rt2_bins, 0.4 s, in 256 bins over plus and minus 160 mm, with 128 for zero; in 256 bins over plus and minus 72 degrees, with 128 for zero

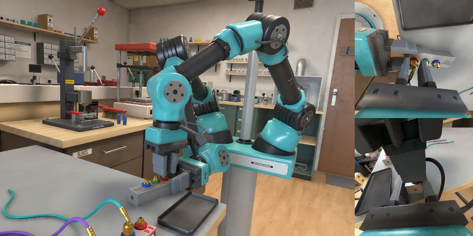R 694 -10 23, 96 -24 -12, -25 -97 0, 35. L 703 -18 59, 0 0 -100, 96 -27 0, 22. Camera 1176 273 268, -86 -48 -15, -50 87 6

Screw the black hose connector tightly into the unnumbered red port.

0 128 128 128 128 128 128 254 128 128 128 128 128 203 230
